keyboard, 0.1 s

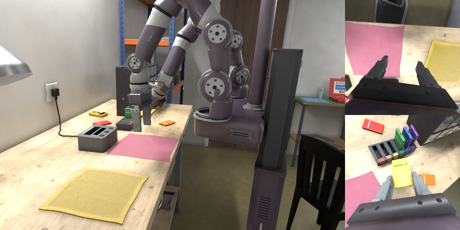R -99 300 1144, -34 77 54, 48 -35 80, 51. L -99 274 827, 8 100 -2, -29 0 -96, 76. Base. Camera 562, 1 27 96, 100 -4 0

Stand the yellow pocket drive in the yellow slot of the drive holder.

R> a9 r7 w2 i2 q5 l4 x10
